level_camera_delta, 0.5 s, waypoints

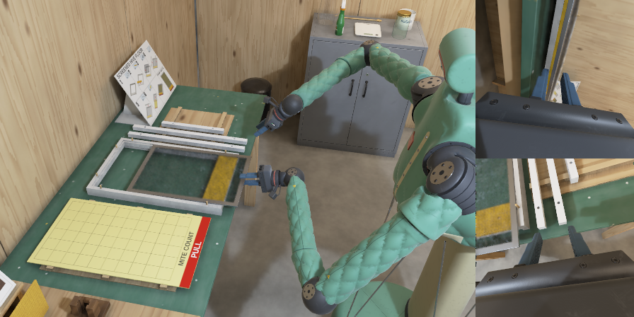R 110 1130 1635, -66 74 14, 20 0 98, 48. L 44 1197 1374, -96 21 19, -21 -98 5, 24. Base. Camera 1244, 1 62 78, 100 -2 0

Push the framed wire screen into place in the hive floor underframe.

R500500500500500500500 L527494496492500460485 B500500500
